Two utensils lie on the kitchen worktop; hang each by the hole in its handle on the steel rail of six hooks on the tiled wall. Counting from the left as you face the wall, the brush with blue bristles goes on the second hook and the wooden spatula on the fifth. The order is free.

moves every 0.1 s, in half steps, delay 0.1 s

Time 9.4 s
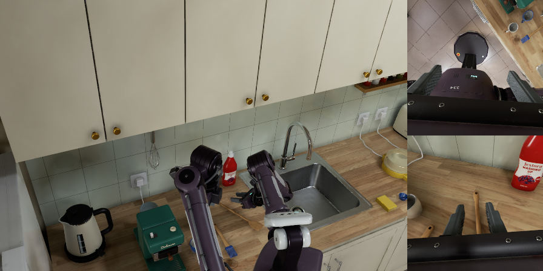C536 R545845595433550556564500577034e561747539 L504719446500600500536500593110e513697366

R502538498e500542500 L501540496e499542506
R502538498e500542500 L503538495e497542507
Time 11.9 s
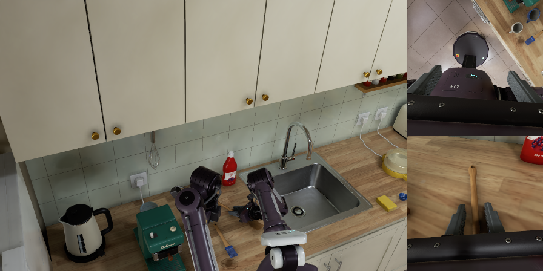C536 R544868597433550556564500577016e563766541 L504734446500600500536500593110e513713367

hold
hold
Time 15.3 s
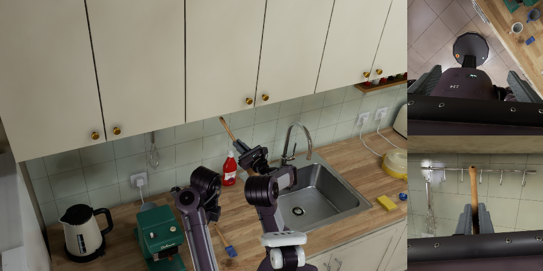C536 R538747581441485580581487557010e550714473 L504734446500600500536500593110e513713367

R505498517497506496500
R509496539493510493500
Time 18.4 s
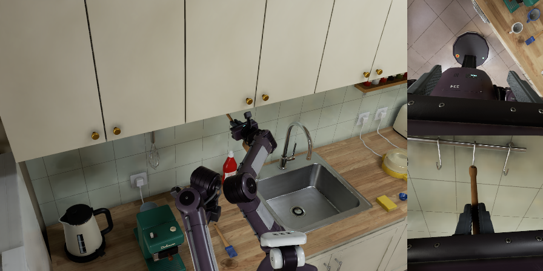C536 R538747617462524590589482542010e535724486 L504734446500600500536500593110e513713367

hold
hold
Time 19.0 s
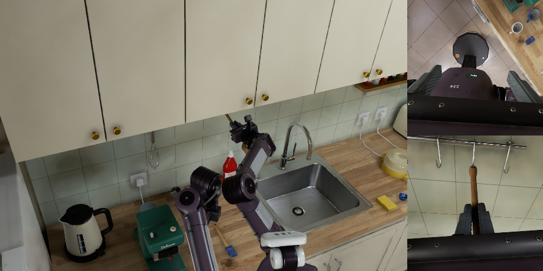C536 R538750618461514591590484541010e533725487 L504734446500600500536500593110e513713367

R494530509529504515500
R492530510529504515500
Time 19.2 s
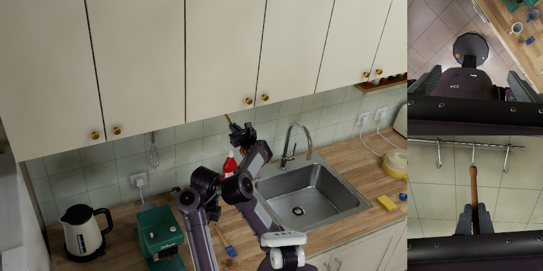C536 R537754619462502593591485538010e531727488 L504734446500600500536500593110e513713367

R492528510529504515500
R490526510527506514500
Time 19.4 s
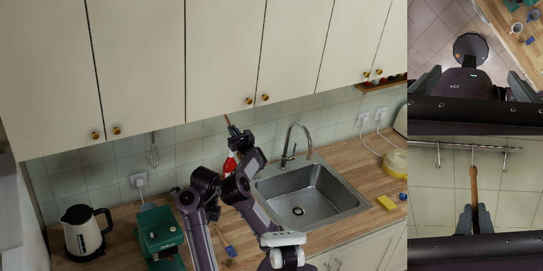C536 R536757621464489593593486535010e531729491 L504734446500600500536500593110e513713367

R490524512527506514500
R488522514529504513500
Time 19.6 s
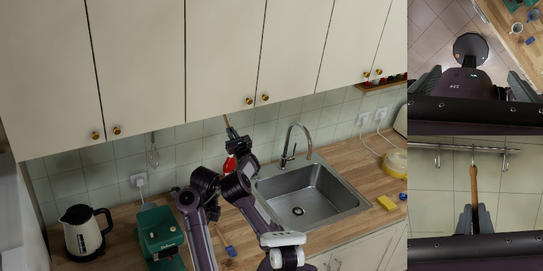C536 R534760622467477592594488531010e534728495 L504734446500600500536500593110e513713367

R489522518529502513500
R489520518527502514500
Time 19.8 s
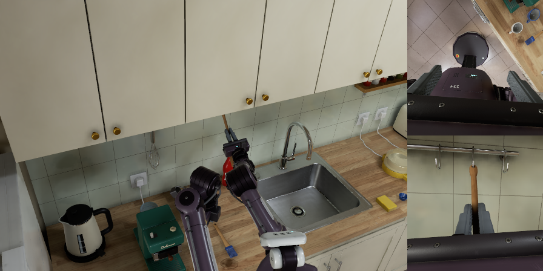C536 R533763625469465588595489529010e541727504 L504734446500600500536500593110e513713367

R489518520527502514500
R490518522529500513500
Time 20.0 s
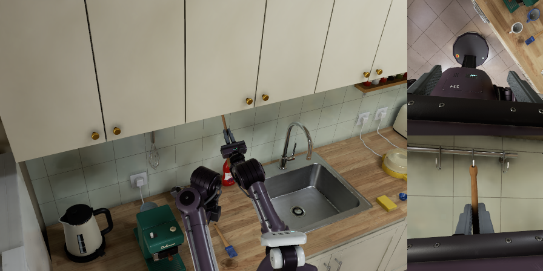C536 R531765627472455584596491527010e549730513 L504734447500600500536500593110e513713367

R488516524529500513500
R488514526529500513500
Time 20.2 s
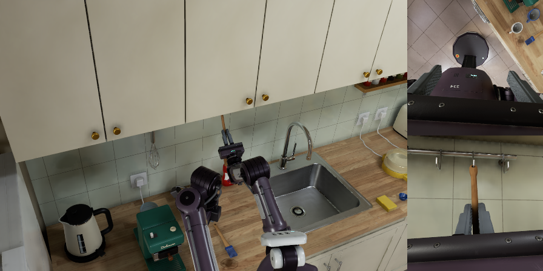C536 R530767630474444579596493526010e554736522 L504734446500600500536500593110e513713367

R492510522522500510500
R495506515515500505522
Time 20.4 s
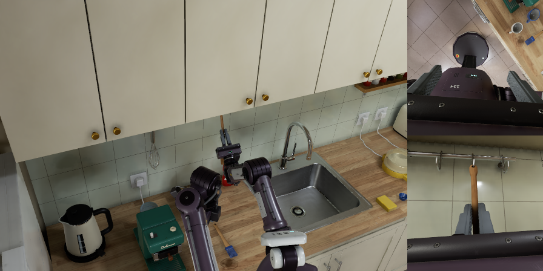C536 R528768633477435573596495526010e555743528 L504734447500600500536500593110e513713367

R499502506507500503500
hold
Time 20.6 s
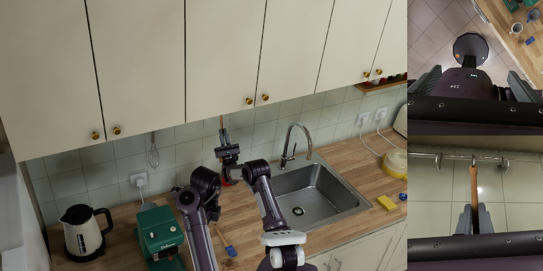C536 R528769635478432570597495525010e556746530 L504734447500600500536500593110e513713367

hold
hold
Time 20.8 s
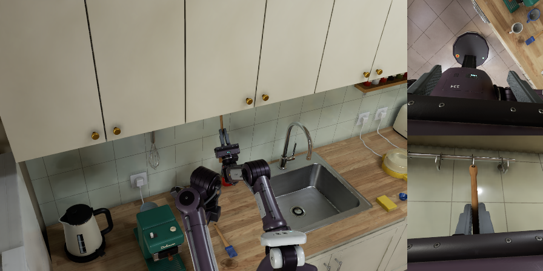C536 R528769635478433571597495526022e556746530 L504734446500600500536500593110e513713367

hold
hold
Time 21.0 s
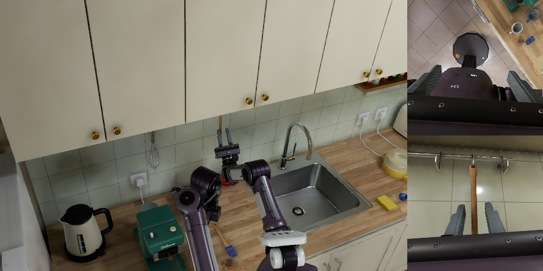C536 R528769635478433571597495526032e556746530 L504734446500600500536500593110e513713367

hold
hold
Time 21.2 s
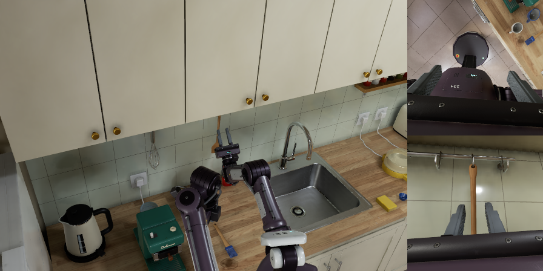C536 R528769635478433571597495526032e556746530 L504734447500600500536500593110e513713367

hold
hold
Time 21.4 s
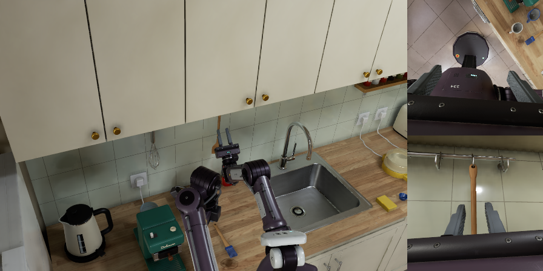C536 R528769635478433571597495526032e556746530 L504734446500600500536500593110e513713367

hold
hold
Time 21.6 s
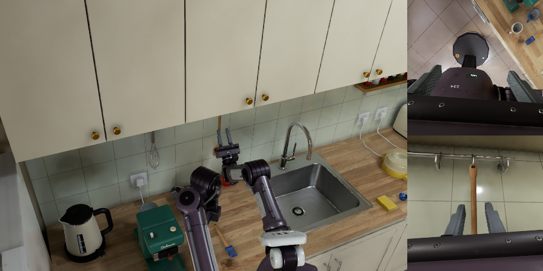C536 R528769635478433571597495526032e556746530 L504734446500600500536500593110e513713367

hold
hold
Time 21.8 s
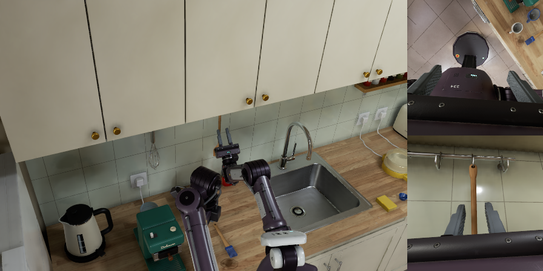C536 R528769635478433571597495526032e556746530 L504734446500600500536500593110e513713367

R507504472491500497500
R513516447483498495500
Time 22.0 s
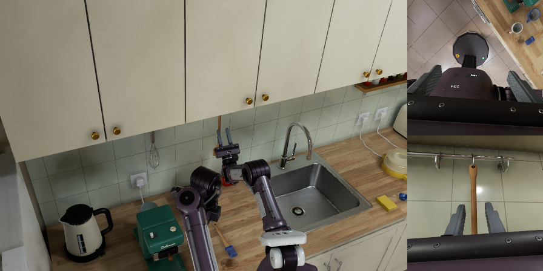C536 R528770633477435573596495526032e556743529 L504734447500600500536500593110e513713367

R515528426477496494500
R513544414472496493500
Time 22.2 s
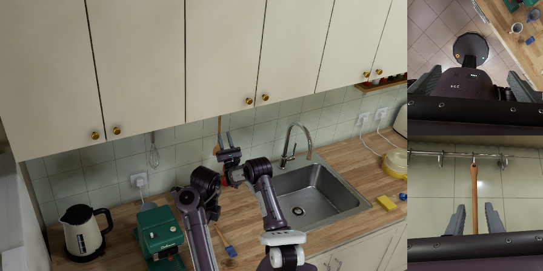C536 R530773626475442578596495528032e557737524 L504734447500600500536500593110e513713367

R509556413470496491500
R506564420470496491500
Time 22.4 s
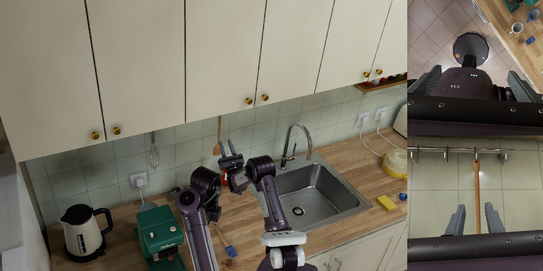C536 R531779616472453583595496530032e558732520 L504734446500600500536500593110e513713367

R505570424472496491500
R503574424472494491500
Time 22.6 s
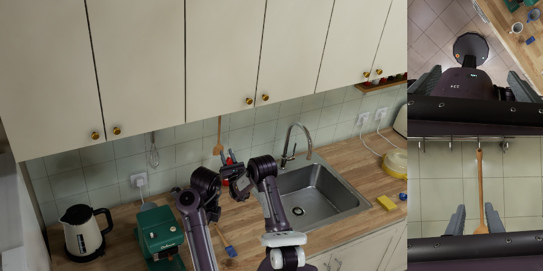C536 R531787608469463588595496532032e558729517 L504734446500600500536500593110e513713367

R501576423472494491500
R501576423474494492500
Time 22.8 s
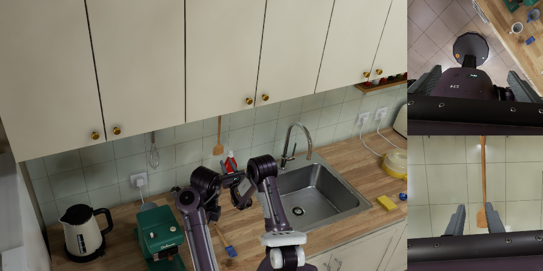C536 R531796600466474590594496534032e557728515 L504734447500600500536500593110e513713367

R501576425474496492500
R501578427474496490500
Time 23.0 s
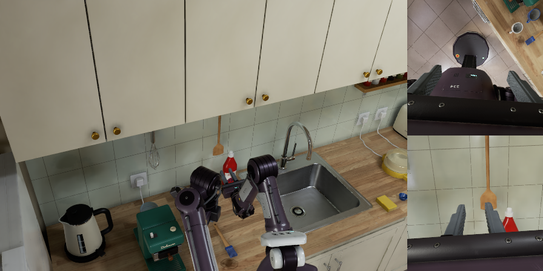C536 R531804591464484592593497536032e559728515 L504734446500600500536500593110e513713367

R500580429474494490500
R500582429474494490504
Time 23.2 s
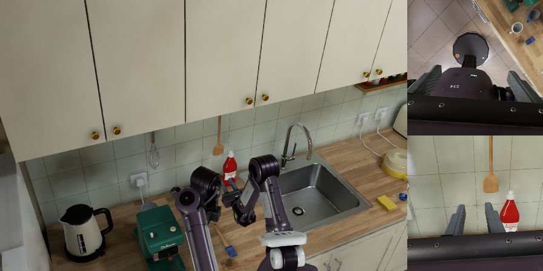C536 R531813584461495592592497538032e558729516 L504734446500600500536500593110e513713367

R500582431474494490500
R500584431474494490507e476522514
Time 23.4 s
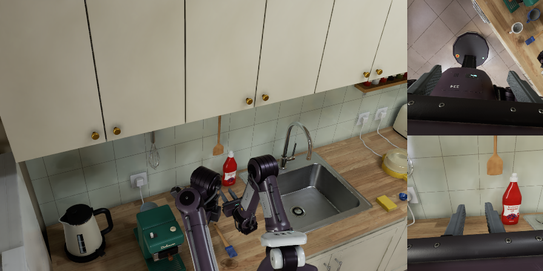C536 R531823576460505591591498541032e558731518 L504734446500600500536500593110e513713367

R500584431474494488500e463524511
R500584431474494488507e448528507
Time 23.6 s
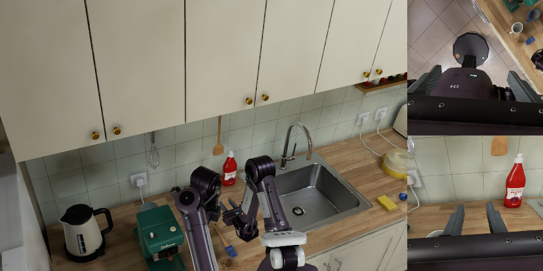C536 R531832569458516589590498543039e555733520 L504734446500600500536500593110e513713367

R502584431474494488500e438538503
R502584433474494488503e429550502
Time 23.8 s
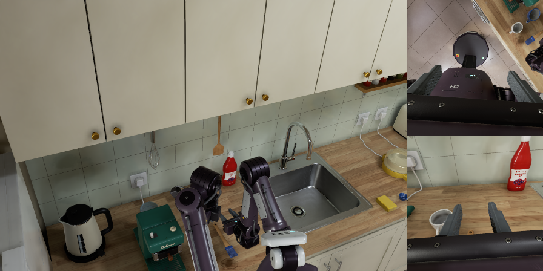C536 R531842561457527587590498545043e548737521 L504734446500600500536500593110e513713367

R504576440476494490500e429558500
R505566448480496491500e436560503
